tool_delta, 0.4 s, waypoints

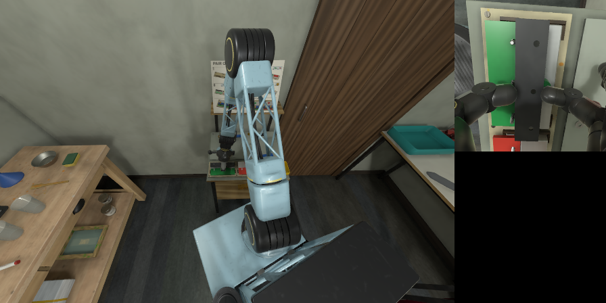R -34 880 592, -12 99 1, -3 -2 100, 28, tips 0 -28 158, 30 95 176, 0 23 161, -30 94 177. Camera 935, 0 78 63, 100 0 0

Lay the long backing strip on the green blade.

R500470509500500500485t500507497i500500500m500489495r500500500
